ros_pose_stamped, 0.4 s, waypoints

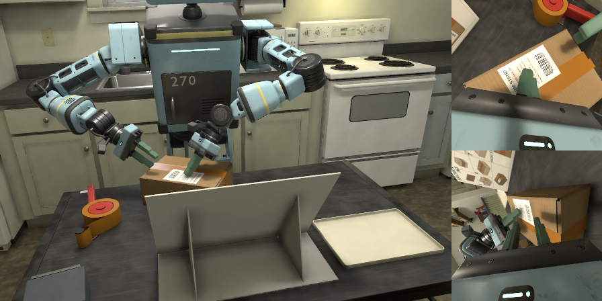R 377 -177 905, 38 75 -54, -24 -48 -84, 30. L 422 -62 871, 23 -58 -79, -93 -36 0, 0. Base. Camera 1428 -68 1362, -91 12 -39, 14 99 -3
right_pose: {position: {x: 0.3767, y: -0.1766, z: 0.9051}, orientation: {x: -0.854, y: 0.201, z: -0.113, w: 0.467}}
right_gripper: {position: 0.0296}
left_pose: {position: {x: 0.4216, y: -0.0621, z: 0.8707}, orientation: {x: 0.780, y: -0.534, z: 0.271, w: 0.184}}
left_gripper: {position: 0.0000}
base: {forward: 0.0000, left: 0.0000, turn_left: 0.000}

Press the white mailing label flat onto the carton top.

right_pose: {position: {x: 0.3913, y: -0.2407, z: 0.9417}, orientation: {x: -0.854, y: 0.201, z: -0.113, w: 0.467}}
right_gripper: {position: 0.0596}
left_pose: {position: {x: 0.4092, y: -0.0855, z: 0.8793}, orientation: {x: 0.781, y: -0.533, z: 0.269, w: 0.183}}
left_gripper: {position: 0.0005}
base: {forward: 0.0000, left: -0.0001, turn_left: 0.000}
